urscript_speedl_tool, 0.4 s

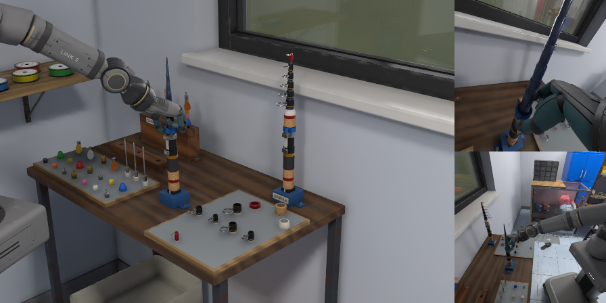R -145 546 1472, 2 89 46, 100 1 -7, 24, tips 12 14 104, 13 65 106, 5 37 62. Base. Camera 748, -1 38 92, 100 2 0

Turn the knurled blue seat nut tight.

speedl(in_tool([0.003, 0.001, -0.004, 0.38, -0.01, -0.76]), a=5)
rq_move(180)
set_thumb([0.000, 0.000, 0.000])
set_index([0.000, 0.000, 0.000])
set_middle([0.000, 0.000, 0.000])
set_base([0.000, 0.000, 0.000])
